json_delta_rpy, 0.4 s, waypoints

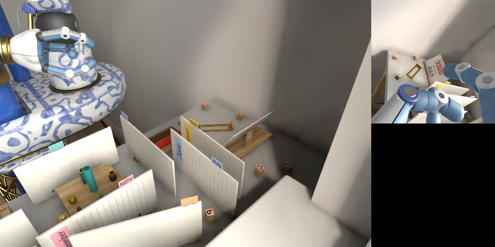R 46 -228 264, 89 -43 -17, -42 -90 10, 32, tips 0 26 108, 20 12 147, -20 12 147. Base. Camera -158 -813 470, 51 63 -59, 76 -65 -5

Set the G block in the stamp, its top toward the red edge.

{"arm": {"position": {"x": -0.6, "y": 0.0, "z": -0.2}, "rotation": {"roll": 0.0, "pitch": -0.1, "yaw": 0.0}, "grip": 0.22, "thumb": {"thumb_x": 0.0, "thumb_y": 0.0, "thumb_z": 2.0}, "index": {"index_x": -0.3, "index_y": 0.0, "index_z": 0.0}, "middle": {"middle_x": 0.3, "middle_y": 0.0, "middle_z": 0.0}}, "base": {"forward": 35.1, "left": 0.0, "turn_left": 0.0}}
